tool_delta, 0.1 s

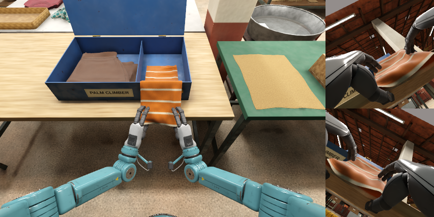R 50 552 380, -31 20 93, -1 -98 21, 70, tips 15 4 124, 21 89 126, 4 89 125. L -67 546 381, 31 20 93, -2 98 -21, 70, tips 15 -4 124, 21 -89 125, 4 -89 125. Base. Head 0 52. Camera 547, 0 79 61, 100 0 0

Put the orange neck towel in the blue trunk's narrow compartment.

R499507499500500500501t500500500i500500500m500500500 L500497498500500500501t500500500i500500500m500500500
